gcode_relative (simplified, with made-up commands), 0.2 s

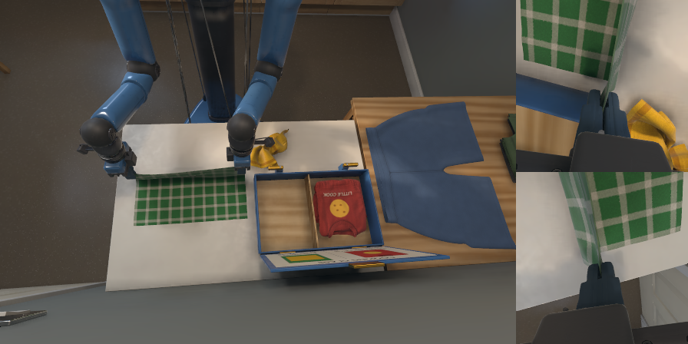R 469 -278 102, 19 0 -98, 98 0 19, 2. L 463 86 103, 19 0 -98, -98 -1 -19, 6. Base. Camera 751 64 947, -31 9 -95, 6 100 7

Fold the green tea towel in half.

T1 G91 G1 X19.2 Y-0.5 Z0.6 A0.1 B2.2 C0.0 S0.0
T2 G91 G1 X18.6 Y0.1 Z0.6 A0.2 B2.3 C0.0 S3.4
